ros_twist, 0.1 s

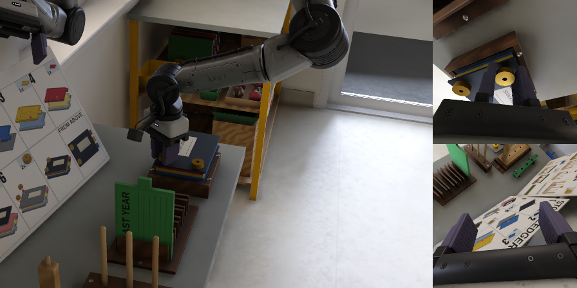R 435 -201 337, 71 42 -57, 68 -61 40, 94. L 319 70 81, 0 0 -100, -57 -82 0, 26. Base. Camera 1425 349 794, -85 -13 -51, -19 98 7

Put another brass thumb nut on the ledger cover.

right_twist: {linear: {x: 0.000, y: 0.000, z: 0.000}, angular: {x: 0.00, y: 0.00, z: 0.00}}
right_gripper: {position: 0.094}
left_twist: {linear: {x: 0.005, y: 0.000, z: 0.000}, angular: {x: 0.00, y: 0.00, z: -0.05}}
left_gripper: {position: 0.036}
cmd_vel: {linear: {x: 0.000, y: 0.000}, angular: {z: 0.00}}
